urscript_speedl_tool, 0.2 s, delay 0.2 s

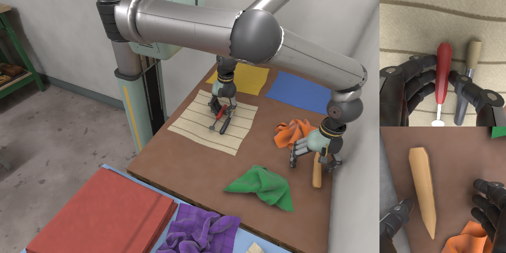R 384 604 438, 0 100 -1, -92 0 39, 82, tips 0 -51 145, 23 49 146, 0 49 147, -23 49 147. L 125 605 713, 1 100 0, 89 -1 -45, 14, tips 0 16 145, 23 -16 146, 0 -16 146, -23 -16 146. Base. Camera 1429, -1 70 71, 100 2 0

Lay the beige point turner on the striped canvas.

speedl(in_tool([-0.002, -0.002, 0.017, 0.00, 0.00, 0.00]), a=5) # right
rq_move(88) # right
set_thumb([0.000, 0.000, 0.000]) # right
set_index([0.000, 0.000, 0.000]) # right
set_middle([0.000, 0.000, 0.000]) # right
set_ring([0.000, 0.000, 0.000]) # right
speedl(in_tool([-0.002, 0.000, 0.017, 0.00, 0.00, 0.00]), a=5) # left
rq_move(255) # left
set_thumb([0.000, 0.000, 0.000]) # left
set_index([0.000, 0.000, 0.000]) # left
set_middle([0.000, 0.000, 0.000]) # left
set_ring([0.000, 0.000, 0.000]) # left
set_base([0.000, 0.000, 0.00])
